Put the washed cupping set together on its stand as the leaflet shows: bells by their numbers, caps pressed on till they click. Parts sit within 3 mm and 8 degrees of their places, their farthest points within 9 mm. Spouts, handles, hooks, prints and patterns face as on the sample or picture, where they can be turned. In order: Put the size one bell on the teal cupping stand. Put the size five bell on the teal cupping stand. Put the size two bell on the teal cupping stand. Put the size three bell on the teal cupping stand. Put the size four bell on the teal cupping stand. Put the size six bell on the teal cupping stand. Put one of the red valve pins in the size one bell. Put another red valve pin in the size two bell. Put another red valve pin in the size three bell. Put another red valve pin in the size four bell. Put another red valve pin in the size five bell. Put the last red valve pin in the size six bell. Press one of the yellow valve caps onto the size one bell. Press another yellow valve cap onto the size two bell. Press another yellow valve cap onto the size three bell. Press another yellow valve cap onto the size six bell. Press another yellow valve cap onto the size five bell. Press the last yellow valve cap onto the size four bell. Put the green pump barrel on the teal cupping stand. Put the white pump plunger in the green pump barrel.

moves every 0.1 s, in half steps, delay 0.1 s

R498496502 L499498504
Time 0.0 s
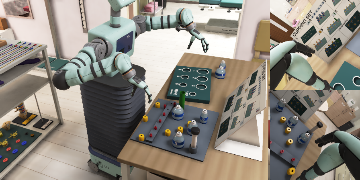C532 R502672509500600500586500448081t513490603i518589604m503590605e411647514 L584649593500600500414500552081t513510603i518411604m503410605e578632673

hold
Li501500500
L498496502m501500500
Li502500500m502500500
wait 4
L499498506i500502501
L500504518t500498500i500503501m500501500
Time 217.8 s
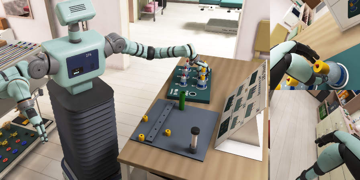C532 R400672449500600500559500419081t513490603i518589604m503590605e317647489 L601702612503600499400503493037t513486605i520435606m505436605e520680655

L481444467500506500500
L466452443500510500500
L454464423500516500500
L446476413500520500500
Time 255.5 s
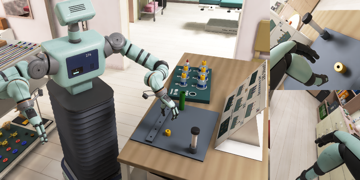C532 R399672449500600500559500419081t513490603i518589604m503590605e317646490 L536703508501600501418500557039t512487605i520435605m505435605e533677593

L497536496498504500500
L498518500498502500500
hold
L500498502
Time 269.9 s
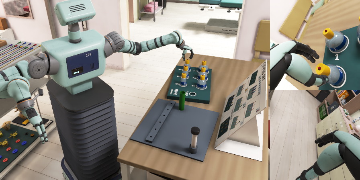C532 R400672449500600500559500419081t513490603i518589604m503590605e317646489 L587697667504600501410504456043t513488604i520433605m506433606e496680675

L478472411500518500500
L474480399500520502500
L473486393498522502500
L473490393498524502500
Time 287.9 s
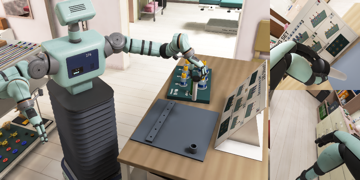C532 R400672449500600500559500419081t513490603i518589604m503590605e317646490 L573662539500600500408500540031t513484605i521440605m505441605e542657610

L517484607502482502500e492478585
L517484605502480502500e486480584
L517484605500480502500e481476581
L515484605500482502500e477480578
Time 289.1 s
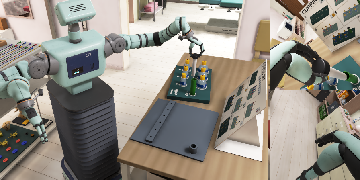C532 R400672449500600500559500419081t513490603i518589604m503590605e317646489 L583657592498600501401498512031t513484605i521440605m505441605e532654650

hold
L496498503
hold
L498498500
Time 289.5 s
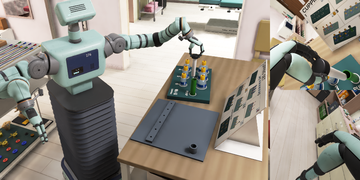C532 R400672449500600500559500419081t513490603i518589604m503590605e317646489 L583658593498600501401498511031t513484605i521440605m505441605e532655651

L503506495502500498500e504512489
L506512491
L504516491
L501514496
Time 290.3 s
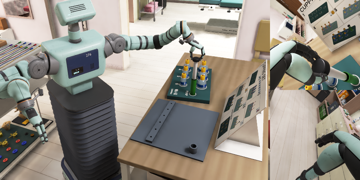C532 R400672449500600500559500419081t513490603i518589604m503590605e317646489 L584662592499600501401499511031t513484605i521440605m505441605e532658649

hold
hold
L498496498
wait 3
L498498500
L498502500
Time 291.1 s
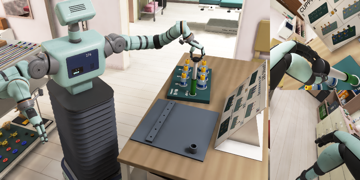C532 R400672449500600500559500419081t513490603i518589604m503590605e317646489 L584662591499600501401499511031t513484605i521440605m505441605e532658649

L498502500
L498504500
L498504500
L496502503
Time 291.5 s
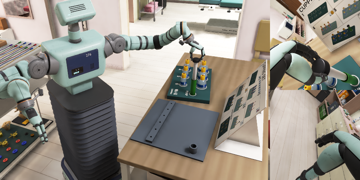C532 R400672449500600500559500419081t513490603i518589604m503590605e317646489 L584663591499600501401499511031t513484605i521440605m505441605e532659649

hold
L498498502i498510497m500510497
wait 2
L498500500t502476493i498512497m500512496
L498506500t503471490i498515496m500515495
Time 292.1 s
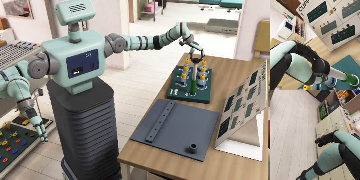C532 R400672449500600500559500419081t513490603i518589604m503590605e317646489 L584664591499600501401499511031t513484605i520440605m505441606e532660649

L498510502t503470490
L498514502t503470490
L500516502
L500518502
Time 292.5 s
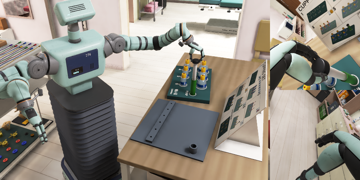C532 R399672449500600500559500419081t513490603i518589604m503590605e317646489 L583665591500600501401500511030t513483604i520440605m506440606e532661649

hold
hold
hold
L500510502
L500514502
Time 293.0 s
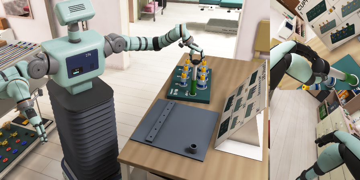C532 R399672449500600500559500419081t513490603i518589604m503590605e317646489 L584666591500600501401500511030t513483604i520440605m506440606e531662649

L500516500
L500514500e497518496
L500512502
hold
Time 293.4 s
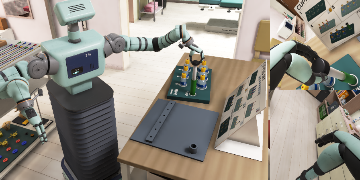C532 R399672449500600500559500419081t513490603i518589604m503590605e317646489 L584668591500600501401500511030t513483604i520440605m506440606e531663649

hold
hold
L500512502
L500520502
L498526502
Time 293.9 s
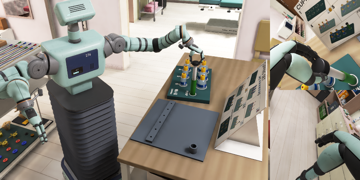C532 R399672449500600500559500419081t513490603i518589604m503590605e317646489 L584668591500600501401500511030t513483604i520440605m506440606e531664649

L500528502
L500532502
L500536502
L500538502
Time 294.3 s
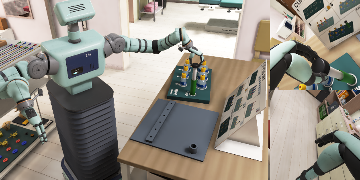C532 R399672449500600500559500419081t513490603i518589604m503590605e317646489 L584673591500600501401500511030t513483604i520440605m506440606e530667649

L500540502e487538494
L500540502
L500538502
L500538502
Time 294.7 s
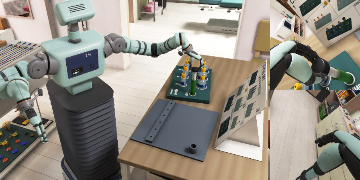C532 R399672449500600500559500419081t513490603i518589604m503590605e317646489 L584679591500600501401500511030t513483604i520440605m506440606e528673648

L498538502
L498540502
L500538502
L500536502
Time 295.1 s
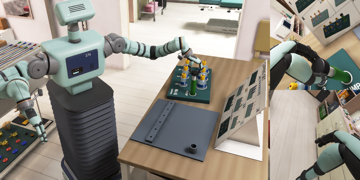C532 R399672449500600500559500419081t513490603i518589604m503590605e317646489 L584685591500600501401500511030t513483604i520440605m506440606e525677648

L500532502
L500526502
L498522502
L498516502
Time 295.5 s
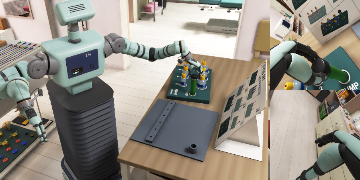C532 R399672449500600500559500419081t513490603i518589604m503590605e317646489 L584691591500600501401500511030t513483604i520440605m506440606e524680648

Lm498516494
hold
hold
L500506502
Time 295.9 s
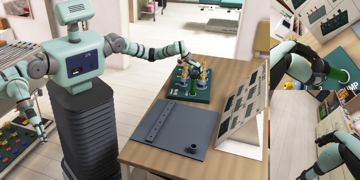C532 R399672449500600500559500419081t513490603i518589604m503590605e317646489 L583691591500600501401500511030t512483604i520440605m505440605e523681648

L500500502t502477494i499511498m500512496
Lt501492499i500504499m500504499
Lt500501500i500499500m500499500
Lt500501500
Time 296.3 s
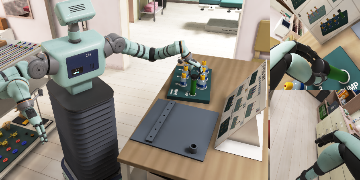C532 R400672449500600500559500419081t513490603i518589604m503590605e317646489 L584691591499600501401499511031t512484605i520440605m504440605e524680648

Lt500501500i500498500m500498500
Lt500501500i500498500m500498500
Lt500505500i500494500m500494500
Lt500508500i500491500m501491500
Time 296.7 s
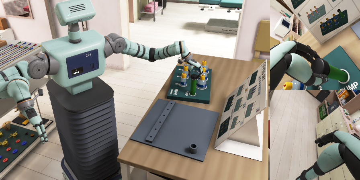C532 R400672449500600500559500419081t513490603i518589604m503590605e317646489 L584691591499600501401499511036t512486605i520438605m504438606e524680649

Lt500505500i500494500
Li500497500
L498494502
L498482502
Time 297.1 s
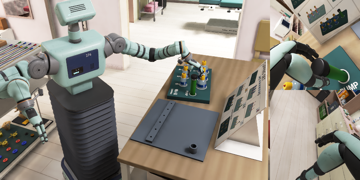C532 R400672449500600500559500419081t513490603i518589604m503590605e317646489 L584691591499600501401499511050t512492605i520430605m505430606e524680649

L496468503t500502500i500497500m500498500
L485456509498492498500t500508500i500491500m500492500e509480504
L475450517498482498500t500509500i500490500m500491500
L462446526500474500500
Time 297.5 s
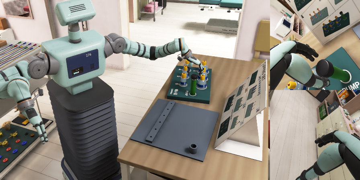C532 R400672449500600500559500419081t513490603i518589604m503590605e317646489 L583685592500600501400500509056t512495605i520426605m505426606e525677649

L455442531500470500500
L457444531500470500500
L461450528500472502500
L466462523500478502500
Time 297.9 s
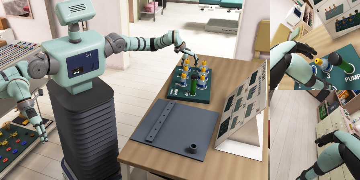C532 R400672449500600500559500419081t513490603i518589604m503590605e317646489 L574674598501600500401501488069t512502605i520420605m505420606e526663657

L471474520500482500500
L480490514500488500500
L487502509
L493502505
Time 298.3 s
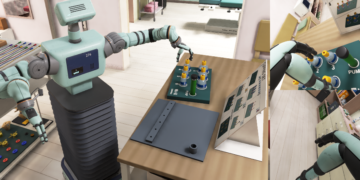C532 R399672449500600500559500419081t513490603i518589604m503590605e317646489 L568669602501600500403501474069t512502605i520420605m505420606e524652663

hold
hold
hold
hold
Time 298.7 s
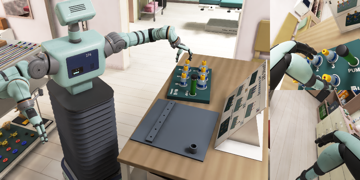C532 R400672449500600500559500419081t513490603i518589604m503590605e317646489 L568669602500600500403500474069t512502605i520420605m505420606e524652663

hold
hold
hold
hold
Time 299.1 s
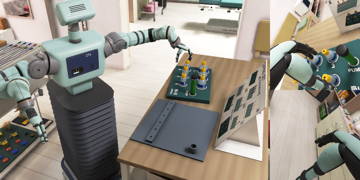C532 R400672449500600500559500419081t513490603i518589604m503590605e317646489 L568669602500600500403500474069t512502605i520420605m505420606e524652663

hold
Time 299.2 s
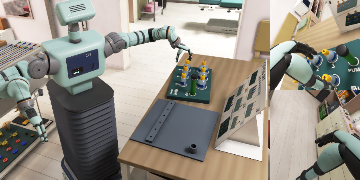C532 R400672449500600500559500419081t513490603i518589604m503590605e317646489 L568669602500600500403500474069t512502605i520420605m505420606e524652663

L498498502
done
